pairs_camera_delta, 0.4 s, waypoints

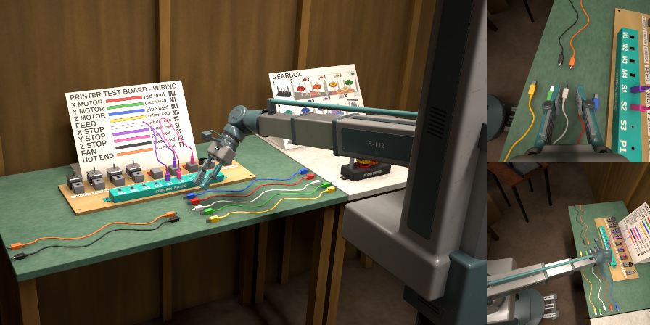R -128 59 1867, -55 83 -8, -67 -39 63, 24. Base. Camera 1691, 4 -92 -40

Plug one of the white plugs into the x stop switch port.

position x=+3 y=+17 z=+2 rotation rx=-14.1 ry=+8.2 rz=+17.0 | base forward=+0 left=+0 turn_left=+0.0
